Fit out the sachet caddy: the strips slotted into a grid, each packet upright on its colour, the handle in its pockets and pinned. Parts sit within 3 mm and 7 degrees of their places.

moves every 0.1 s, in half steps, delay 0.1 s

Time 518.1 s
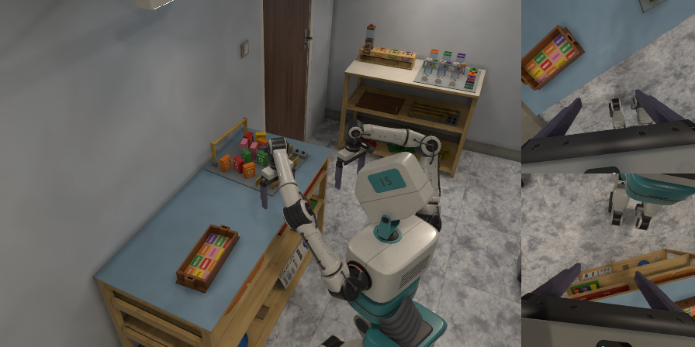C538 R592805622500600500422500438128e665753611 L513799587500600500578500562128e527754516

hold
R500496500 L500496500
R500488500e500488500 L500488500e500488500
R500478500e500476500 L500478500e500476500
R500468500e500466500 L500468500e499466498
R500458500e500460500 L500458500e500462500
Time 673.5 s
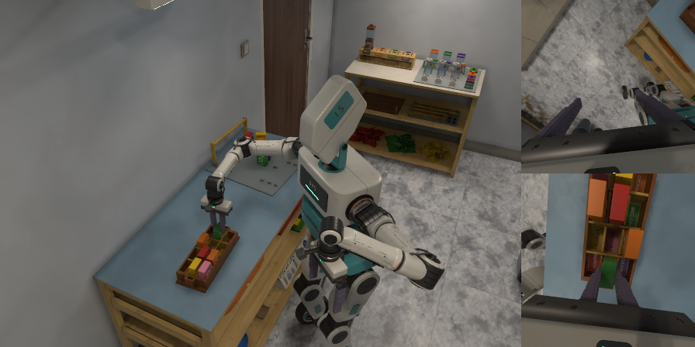C538 R448851596500600500408500540029e477786665 L544778454500600500459500591128e611745446

R499510498
hold
hold
hold
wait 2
R501474502
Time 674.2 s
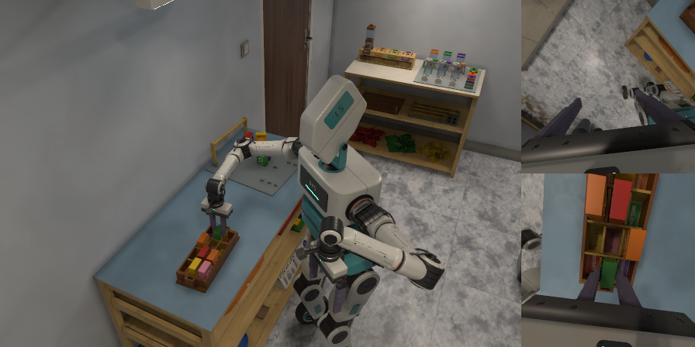C538 R448854596499600500408499540035e477787665 L544778454500600500459500591128e611745446

R501448504
R502436520500506500500
R504438543499514498509
R507452573499522498500
R511468593500528500500
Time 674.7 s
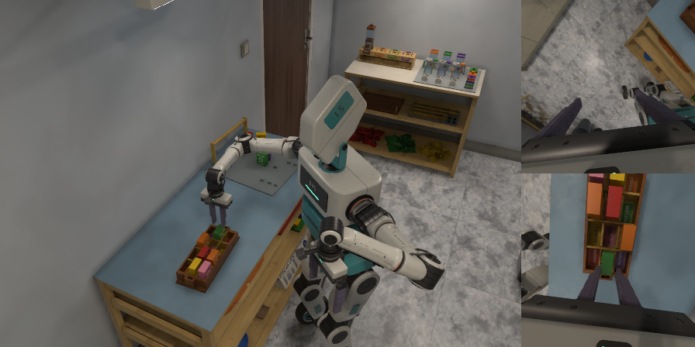C538 R448841600500600500410500544035e479782669 L544779454500600500459500591128e611745446

R512482603500532500500
R512488605502532499500
R512492605501532498500
R512492605499534498500
R513494607500534500500
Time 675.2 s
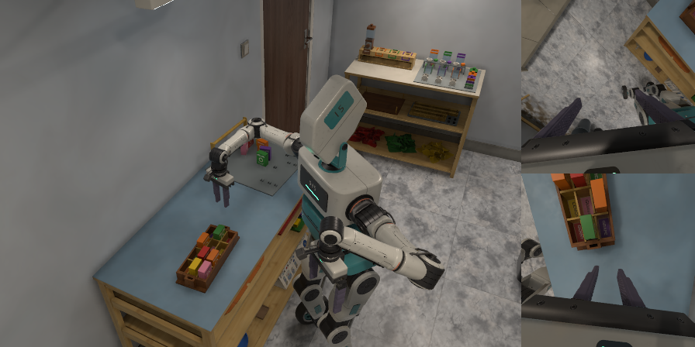C538 R451836628500600500427500568044e495773689 L544778454500600500459500591128e611745446

R515494606502532499500
R518494603502534499500
R522496604500534500500
R526496603500534500500e578460525
R530498602500534500500
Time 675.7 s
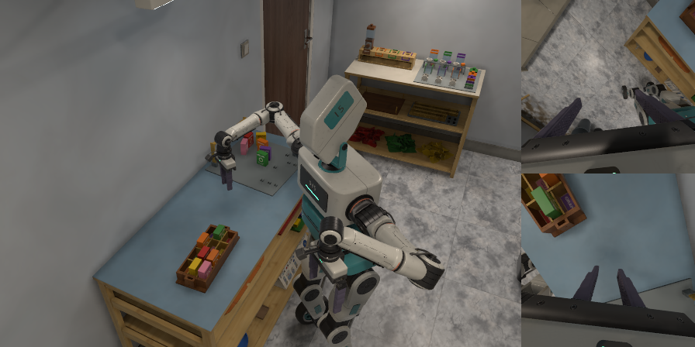C538 R456834660500600500455500590044e521758703 L544779454500600500459500591128e611745446

R532500601500534500500
R536500602502536499500
R540500599502536499500
R543502596500536500500
R547504595500536500500e558482498
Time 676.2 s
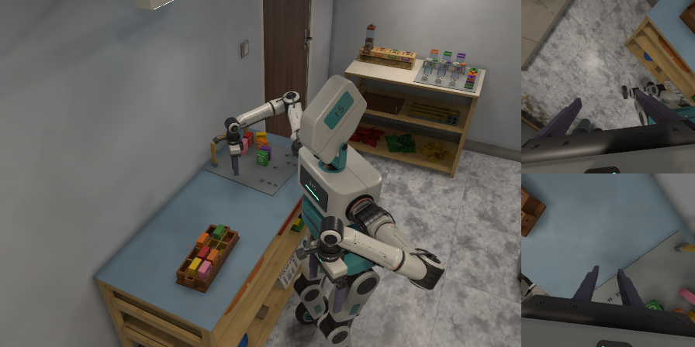C538 R465834685500600500485500599044e536750705 L544778454500600500459500591128e611745446

R549504594502536499500e553488497
R550504592502534499500
R556506590500534500500
R558508589500536500500
R560508589502536499500
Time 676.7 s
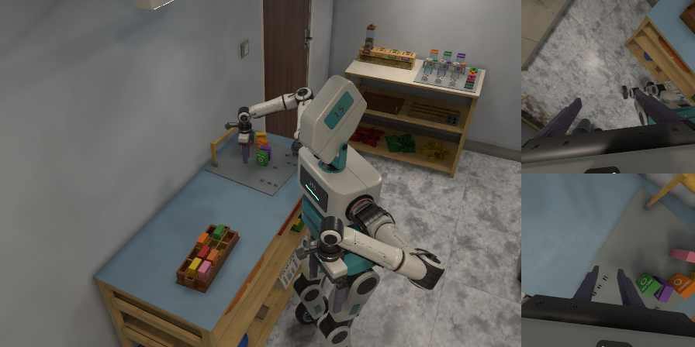C538 R479835711499600500518501598044e551745704 L544778454500600500459500591128e611745446

R559508587502536499500e532502495
R561510586500536500500e527510498
R560514582499534498500e518510499
R554520576501530498500e510508499
R536524550502520499500e503514503
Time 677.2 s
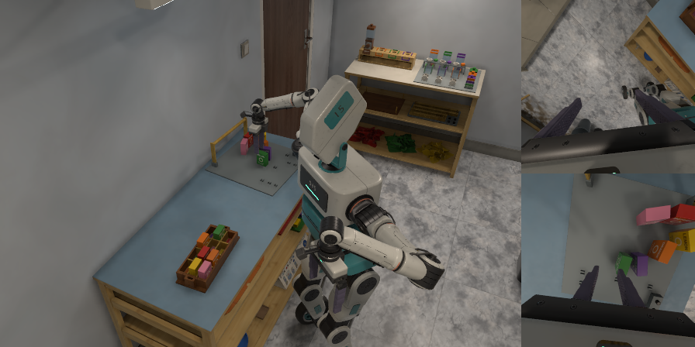C538 R495838735500600499551501586044e558746702 L544778454500600500459500591128e611745446

R515526523502510499500
R504520507
R501510502
R498504501
hold
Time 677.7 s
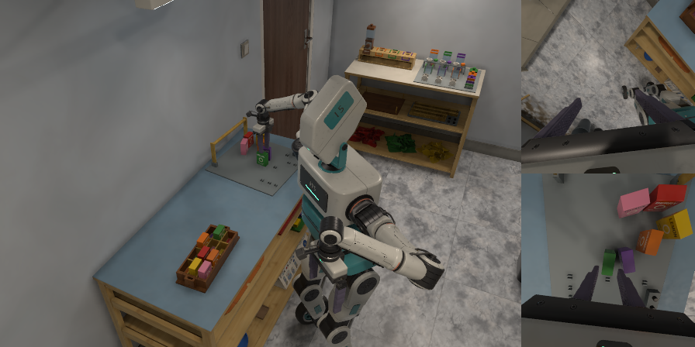C538 R500843742500600500559500581044e558749703 L544778454500600500459500591128e611745446

hold
hold
R499510498
R499524498500500500497
R500534500
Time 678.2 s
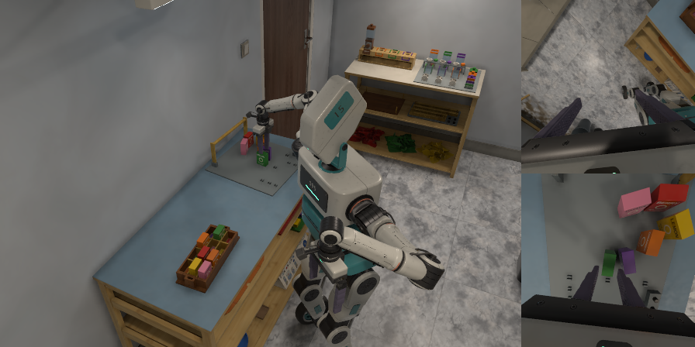C538 R500845742500600500559500581044e558749703 L544779454500600500459500591128e611745446

R500538500
R500536500500500500497
R500528500
R500514500501500502497
hold
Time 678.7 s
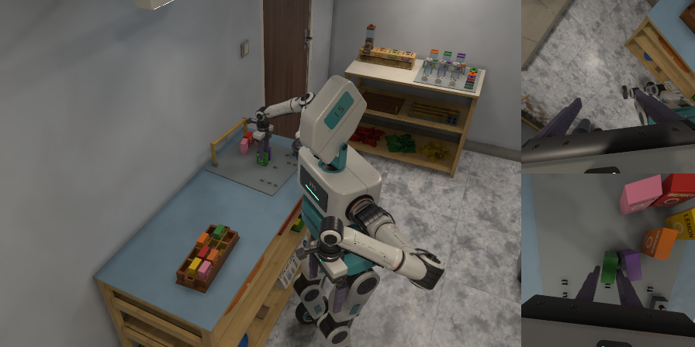C538 R500854742500600500559500581035e556752704 L544778454500600500459500591128e611745446

R500500500500500500500
R500500500500500500497
hold
R500500500500500500497
hold
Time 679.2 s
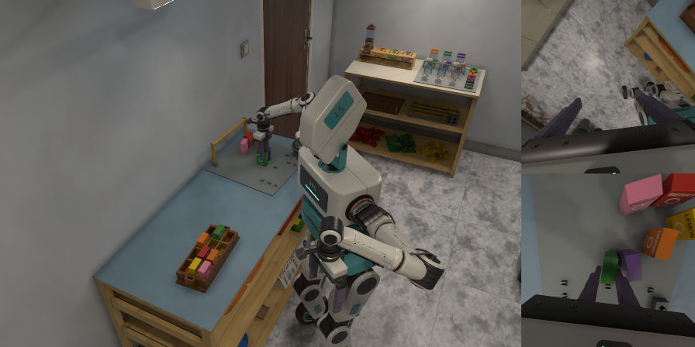C538 R500854742500600500559500581030e556752704 L544778454500600500459500591128e611745446

R500500500500500500497
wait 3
R500482500
R500460500
R499432498e517478493
R495410491500498500500e520472490
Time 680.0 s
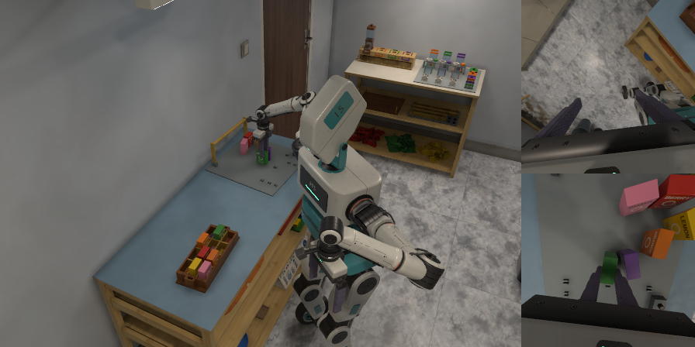C538 R500848742500600500559500581029e558749703 L544778454500600500459500591128e611745446

R484404475500492500500
R472410456499486498500
R458432435499480498500
R448458422498474501500
R443478413498472501500e482496503
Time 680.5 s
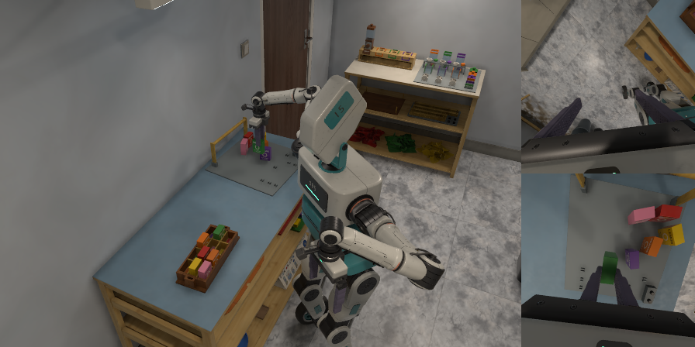C538 R492826730500600501548499588029e559740700 L544779454500600500459500591128e611745446

R442490409500472500500e474502505
R439494407500470500500e465506508
R439494407498470501500e457506509
R442494409498470501500e452506508
R443494406498472501500e446512508
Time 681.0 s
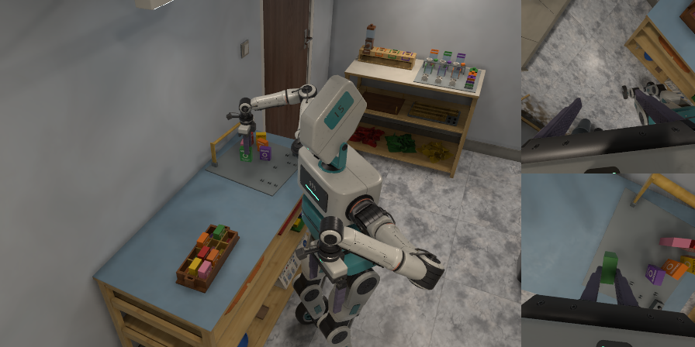C538 R478823708500600501525499597029e551741702 L544778454500600500459500591128e611745446

R444494404498472501500e442520509
R445496406498470501500
R447496405500470500500
R448498403500470500500
R451498404498470501500
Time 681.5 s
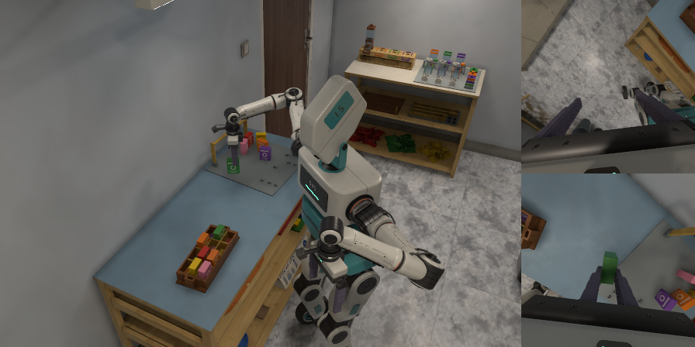C538 R463821681500600501497499600029e534746704 L544778454500600500459500591128e611745446

R453498403498470501500
R454500401498470501500
R455500398498470501500
R457502398501470502500
R458502400501470502500
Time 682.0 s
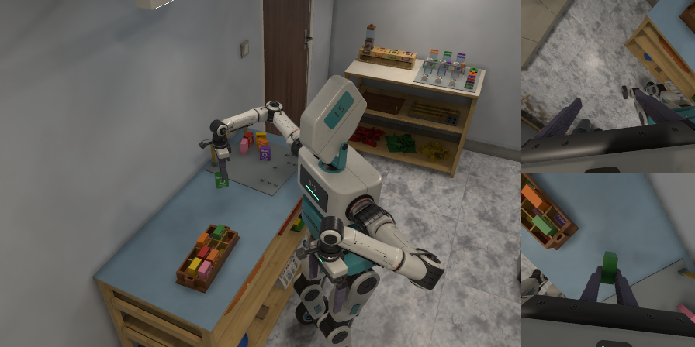C538 R449821651500600500466500594029e504767696 L544778454500600500459500591128e611745446

R461502397498470501500
R463502396498470501500e418546426
R465506396500470500500e426520426
R467506395500470500500e435502428
R469506395499470502500e441486428
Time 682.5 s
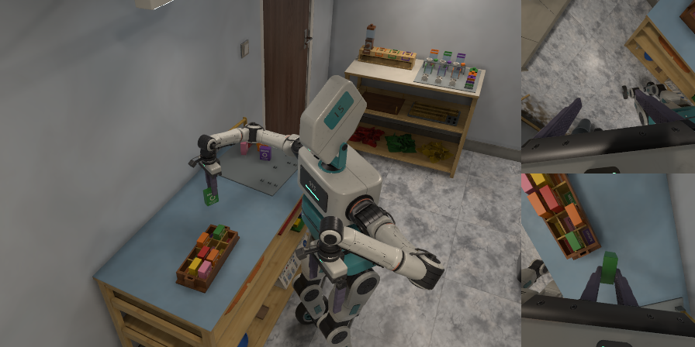C538 R440822626500600500443500582029e486778680 L544778454500600500459500591128e611745446

R471506394499470502500e447482426
R471506396498470501500e451484420
R473506395498470501500
R473506395498470501500
R473510395499470502500
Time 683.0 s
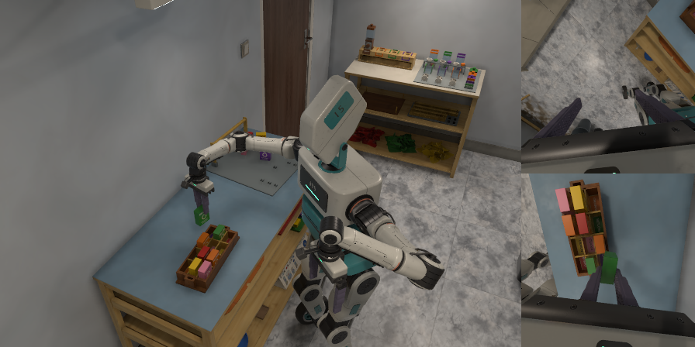C538 R432824597500600500422500562029e471775658 L544778454500600500459500591128e611745446

R473512395499472502500
R474516405500474500500
R483522434500482500500
R490526467499490502500
R497522490
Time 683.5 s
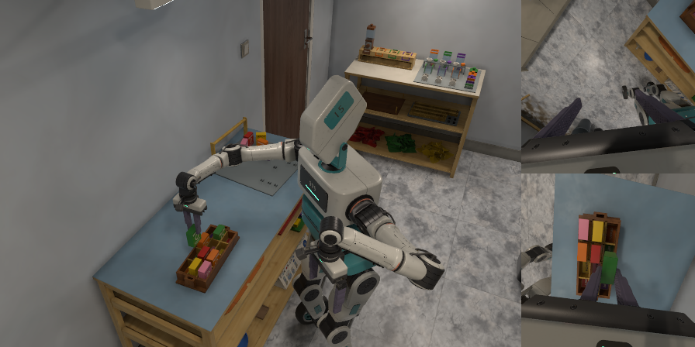C538 R426828571501600501409500541029e466774633 L544779454500600500459500591128e611745446

R499514498
R500508500
R498506501
hold
hold
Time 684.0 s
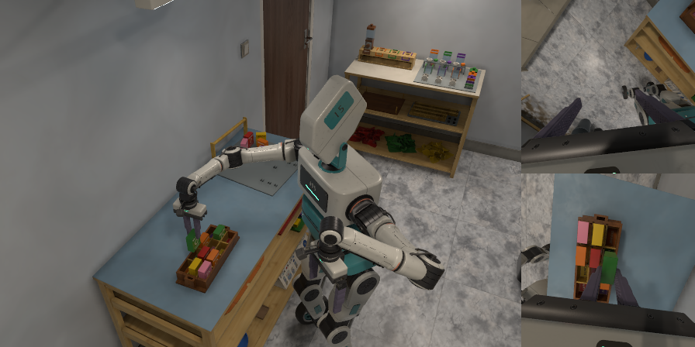C538 R425831570500600500408500540029e466776632 L544779454500600500459500591128e611745446

hold
R500510500
R498520501
R498534501
R498544501
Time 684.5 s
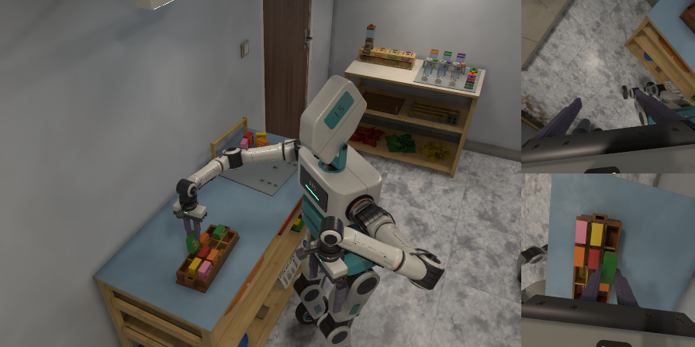C538 R425836570500600500408500540029e466778632 L544778454500600500459500591128e611745446

R500550500
R500552500
R500550500
R500544500
R502534499
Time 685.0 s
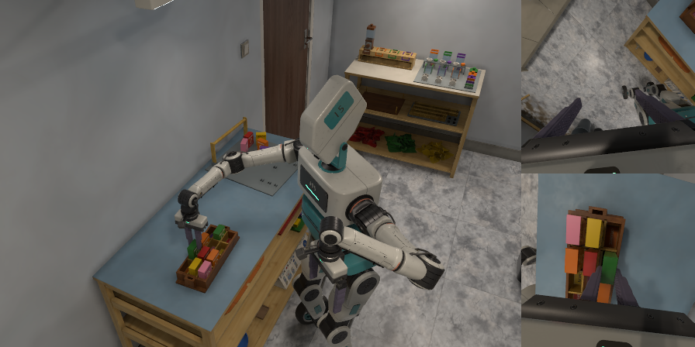C538 R425848570500600500408500540029e467783632 L544778454500600500459500591128e611745446

R502526499500500500504
R500516500
R500510500
hold
hold
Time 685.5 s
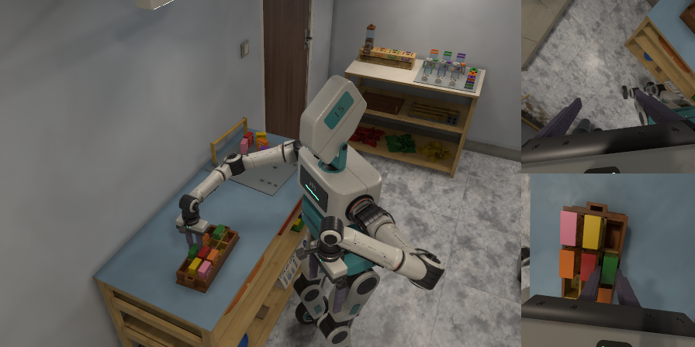C538 R425854570500600500408500540033e468786632 L544778454500600500459500591128e611745446

hold
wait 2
R500474500
R501448502
R504434520500504500500
R511438543500510500511
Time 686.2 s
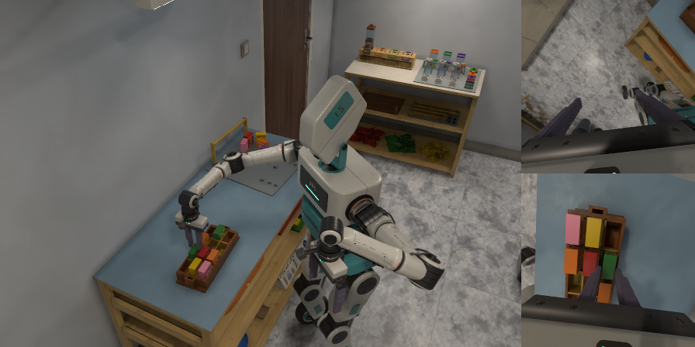C538 R425846570500600500408500540033e467783632 L544779454500600500459500591128e611745446

R518452568500514500500
R526470588499518498500
R528484600499522498500
R528490602499522498500
R528494600501522498500
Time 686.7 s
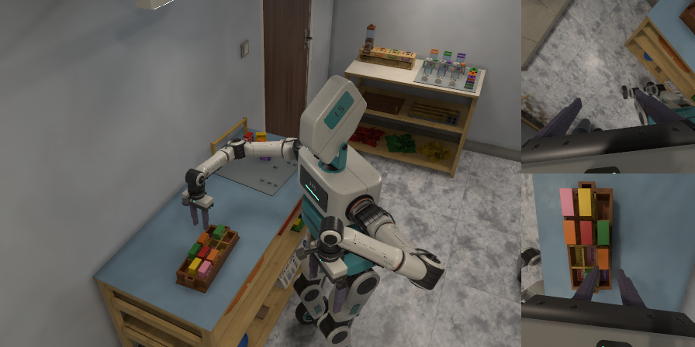C538 R431837592499600499416500555044e470780653 L544778454500600500459500591128e611745446

R528496600501522498500
R528494600502522499500
R530494602502522499500
R530494602499520498500
R531496599499520498500
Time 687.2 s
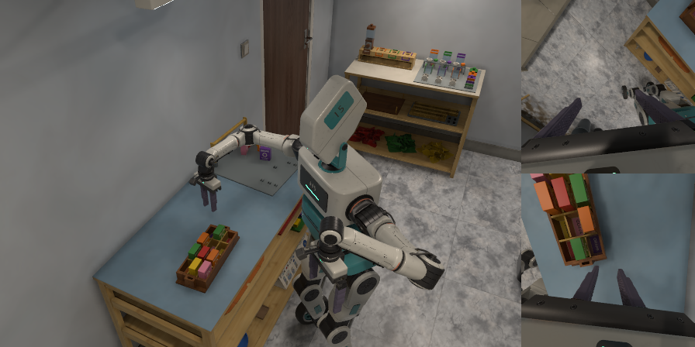C538 R438835620499600500429500571044e483777677 L544778454500600500459500591128e611745446

R533496599501522498500
R533496599502522499500
R533496599500522500500
R536498600499522498500
R538498599499522498500
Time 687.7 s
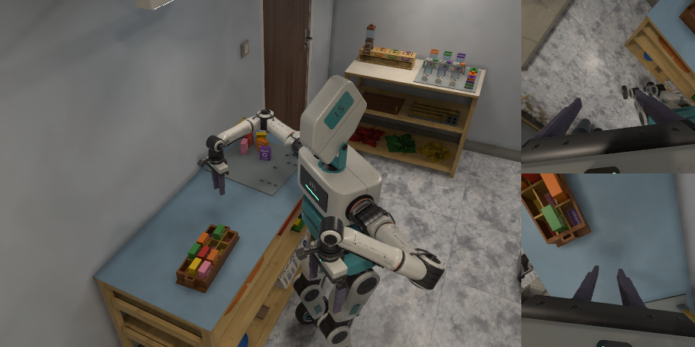C538 R447834648499600499446500584044e503768696 L544778454500600500459500591128e611745446

R539500597502522499500
R541500596502522499500
R541500596500522500500e574466518
R543500596500522500500
R543502596500522500500
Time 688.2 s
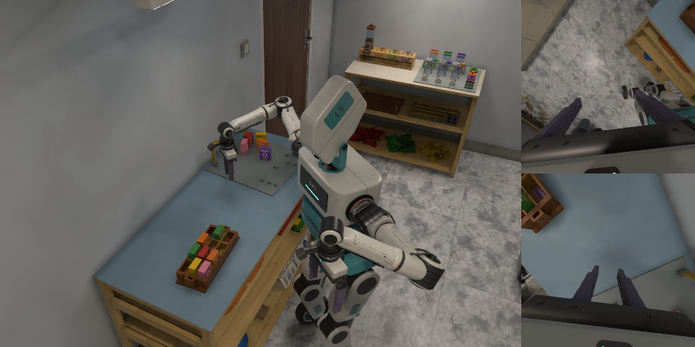C538 R458834675499600500464500593044e525756704 L544778454500600500459500591128e611745446

R545502595501522498500
R547502595501520498500
R546504593500520500500e556482498
R548504592500522500500e551488497
R550504592502522499500e547492497
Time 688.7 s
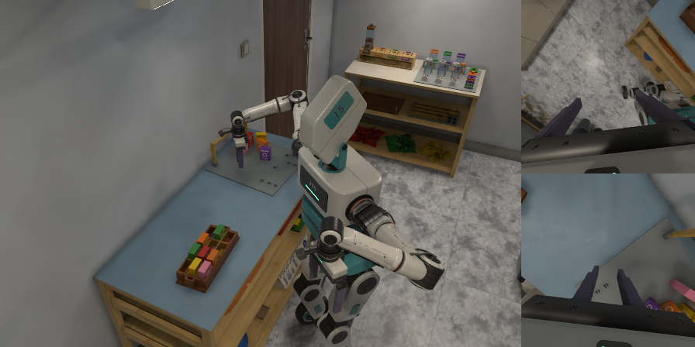C538 R472835704500600499486501599044e545749705 L544779454500600500459500591128e611745446

R552504591502522499500e541494496
R552506591500522500500e536496496
R552506591500522500500e530498495
R552506591502522499500e524504497
R553506589502522499500
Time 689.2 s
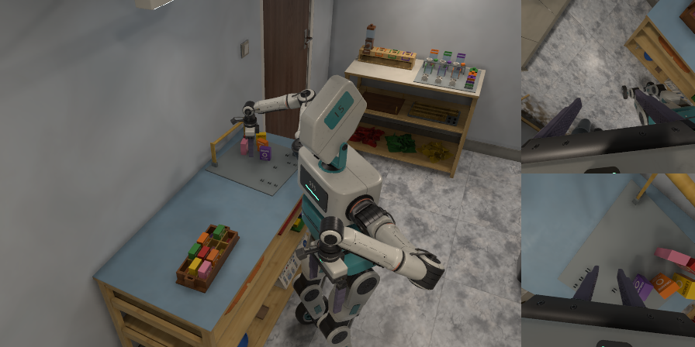C538 R485836726500600499505501600044e553748704 L544779454500600500459500591128e611745446

R554506590502520499500
R554508590502520499500
R550512585500520500500
R546518578500520500500
R530524552502514499500
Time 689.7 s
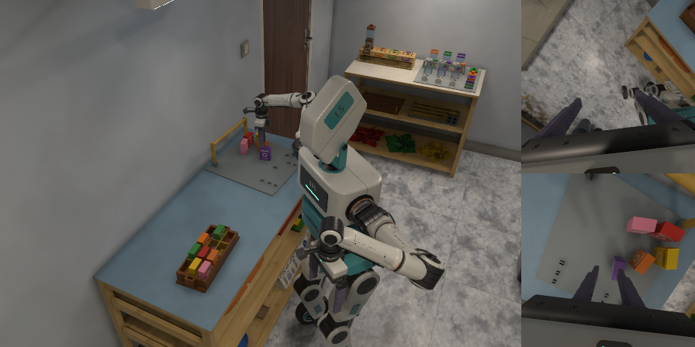C538 R499839751500600499525501597044e555751704 L544778454500600500459500591128e611745446

R513526523
R502518508
R501510502
hold
hold
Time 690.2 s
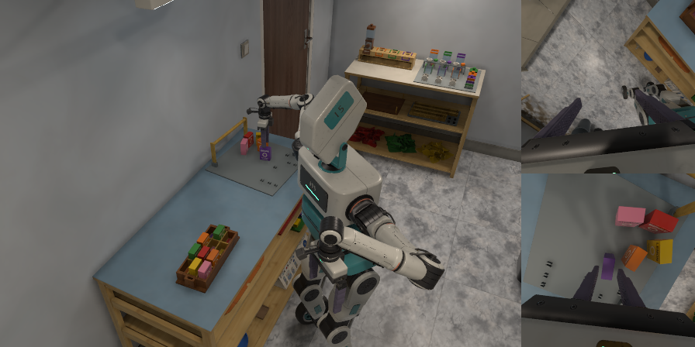C538 R502843756500600500529500596044e553754705 L544778454500600500459500591128e611745446

hold
R500512500e501512502
R500524500500500500497
R499534498
R501538498
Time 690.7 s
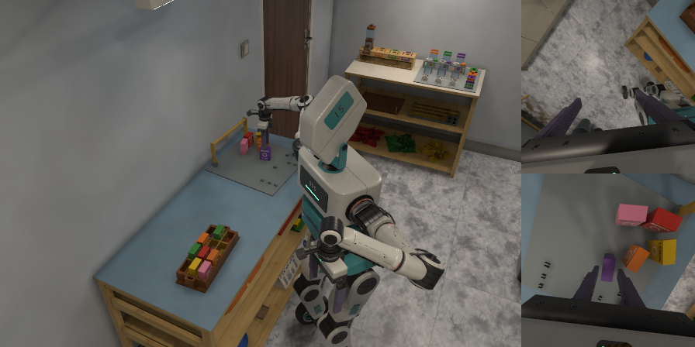C538 R502847756500600500529500596044e553756705 L544778454500600500459500591128e611745446

R499534498500498500500
R500526500500498500497
R500514500500500500500
R500506500500500500497
hold
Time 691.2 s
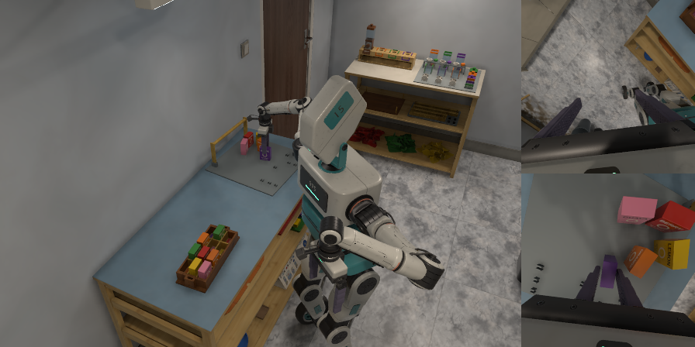C538 R502854755500600500529500596035e552759706 L544778454500600500459500591128e611745446

R500500500500500500497
hold
R501498502500500500497
hold
R498500501500500500497
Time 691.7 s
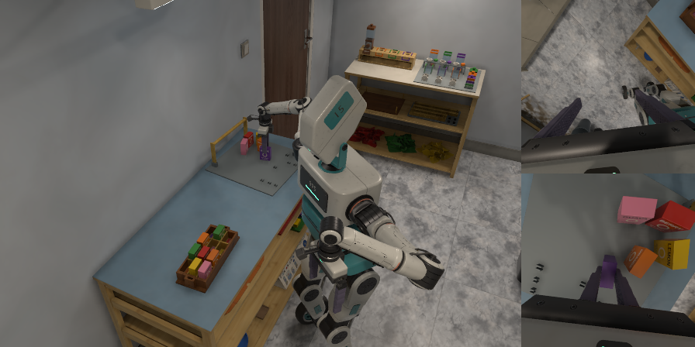C538 R502854756500600500528500596030e552759706 L544778454500600500459500591128e611745446

hold
R500500500
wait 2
R500484500
R500464500
R501436498
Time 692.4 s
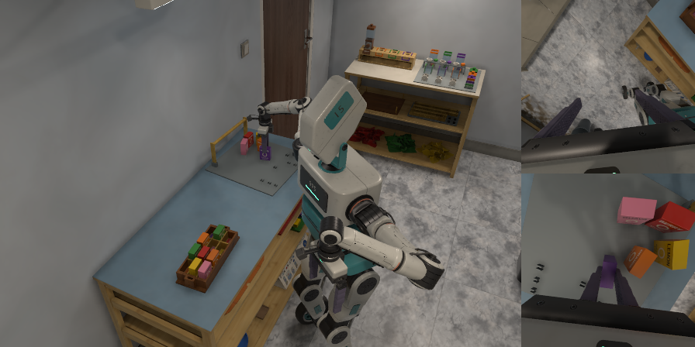C538 R502853756500600500528500596029e552759706 L544778454500600500459500591128e611745446

R498412492500498500500e521464492
R487404479500494500500e520462490
R476410461500490500500e516460489
R463430440500482500500e512466490
R455452424500478500500
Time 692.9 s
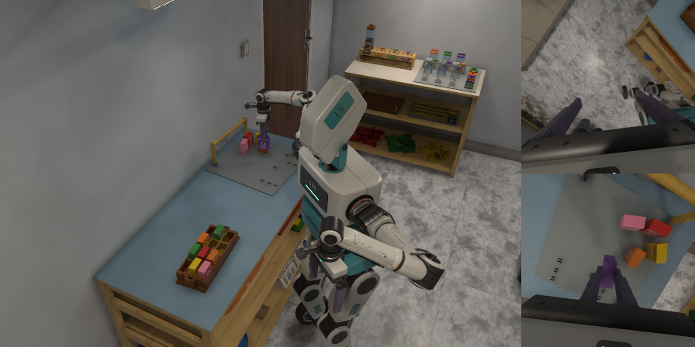C538 R499831751500600500524500597029e556749703 L544779454500600500459500591128e611745446

R448474415498474499500
R446488410498474499500
R444494408498474501500
R446492410498474501500e482500503
R448492409498472501500e474504505
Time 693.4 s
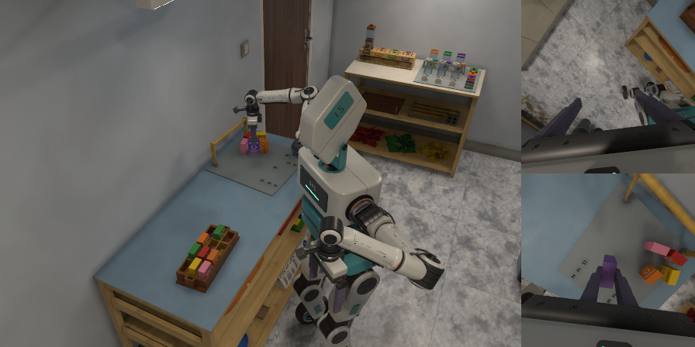C538 R486823728500600501501499600029e555743702 L544778454500600500459500591128e611745446

R448494409498472501500e470502505
R449496407500474500500e464506506
R451496406500474500500e456512507
R453498405498474501500
R455498405498474501500
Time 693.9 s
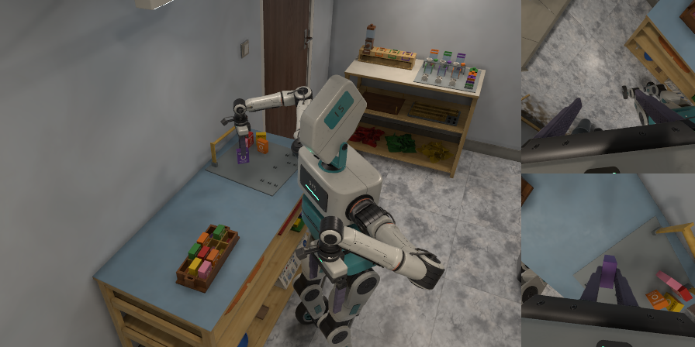C538 R472821702500600501475499597029e546744704 L544778454500600500459500591128e611745446

R455498405498474501500
R457500402498474501500
R460500401500474500500
R460502401500474500500
R462502401498474501500
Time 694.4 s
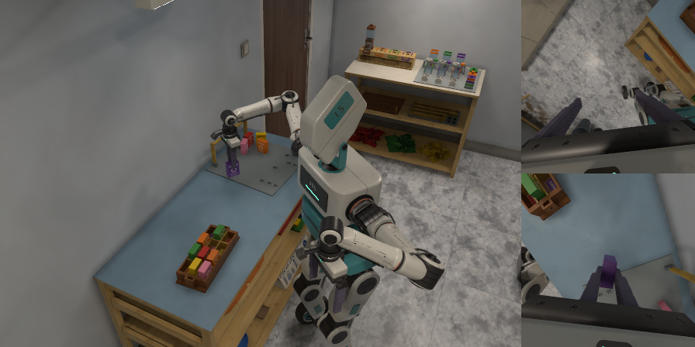C538 R460821675500600501452499588029e529750704 L544778454500600500459500591128e611745446

R465504402498474501500
R467504401500474500500
R468504399500474500500
R468506399498476501500
R470506398498476501500e417552443
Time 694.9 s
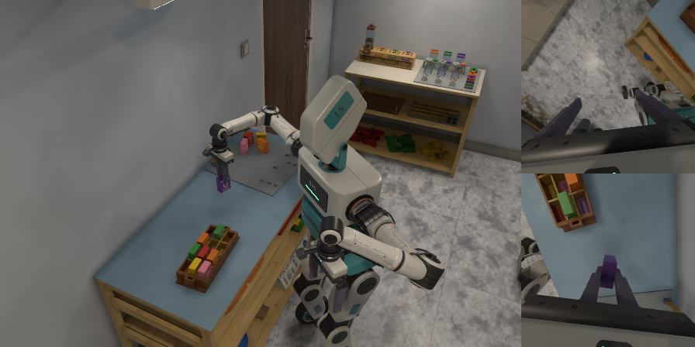C538 R450822645500600501430500571029e501770694 L544778454500600500459500591128e611745446

R472506398500474500500e420548434
R472506398501474502500e427542430
R474510397498476501500e435526428
R472510400498476501500e439502426
R473512402500476500500e445494427
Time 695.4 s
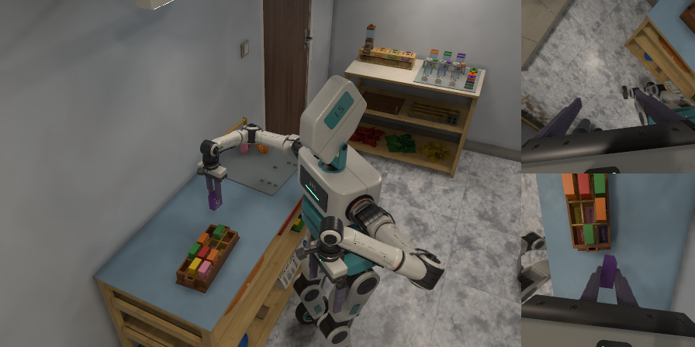C538 R443824620501600500416500555029e484778678 L544778454500600500459500591128e611745446

R475516409501478502500
R484522438499484502500
R493526471498492501500
R500520492
R499514498
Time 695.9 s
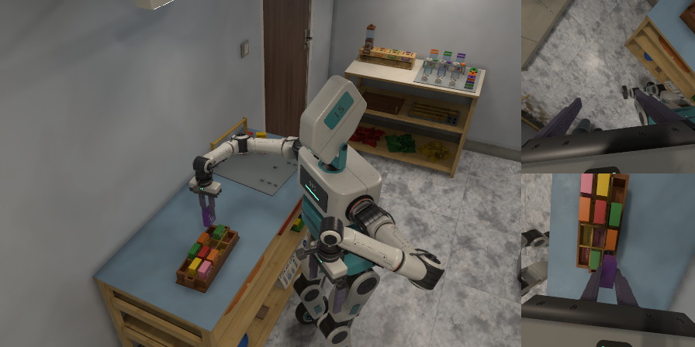C538 R438829600500600501408500540029e474779663 L544779454500600500459500591128e611745446

R498508501
R500506500
hold
hold
hold
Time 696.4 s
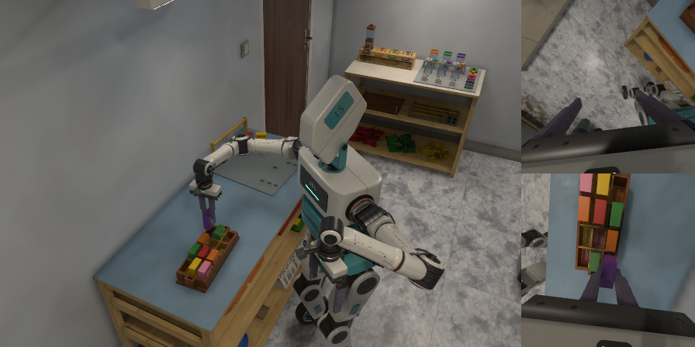C538 R438832600500600500408500540029e475780663 L544778454500600500459500591128e611745446

R500508500
R501520502
R499534502
R498544501
R498550501
R500554500
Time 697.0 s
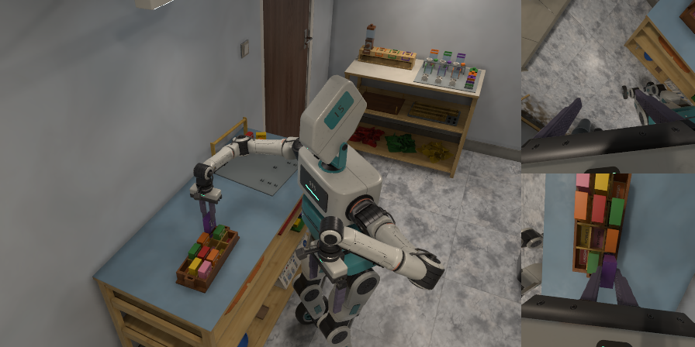C538 R438838600500600500408500540029e475783664 L544778454500600500459500591128e611745446

R502550499
R502544499
R500534500
R500524500500500500504
R500516500
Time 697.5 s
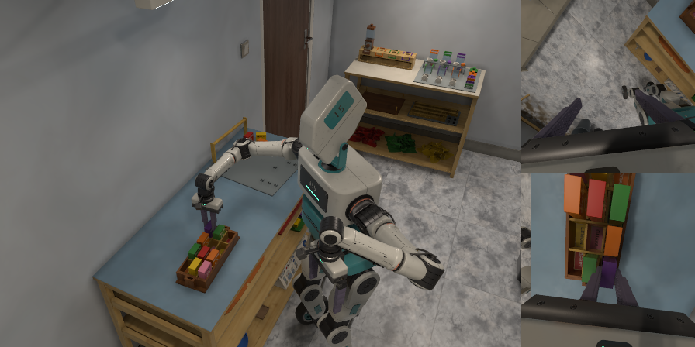C538 R438852600500600500408500540029e477787664 L544778454500600500459500591128e611745446

R500510500
hold
hold
hold
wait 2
R500474500
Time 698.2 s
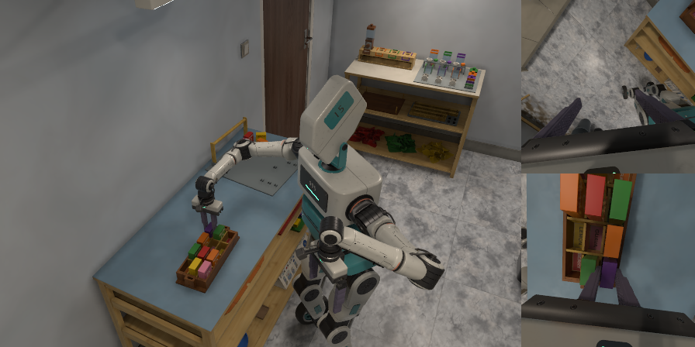C538 R438854600500600500408500540033e477788664 L544778454500600500459500591128e611745446

R501448502
R506434519501506502500
R513438544500512500511
R521452571498520501500
R527470590498526501500
